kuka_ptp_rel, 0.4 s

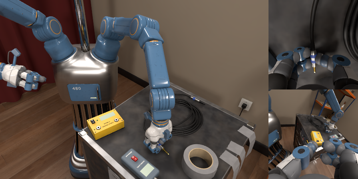R joints 15 32 8 99 44 73 -55, 462 -76 222, -12 92 -37, 92 24 30, 6, tips 0 -1 114, 15 28 95, -15 28 95. L joints 20 57 4 58 -27 58 -61, 608 367 13, 6 2 -100, -57 82 -2, 6, tips 0 15 106, 15 -14 109, -15 -13 109. Torso joints 230. Camera 1083 259 656, -79 2 -62, 3 100 0

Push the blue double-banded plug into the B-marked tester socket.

L: PTP_REL {A1 0.63, A2 -1.65, A3 2.67, A4 -3.99, A5 5.15, A6 9.98, A7 0.02}
L: GRIP(0.0)
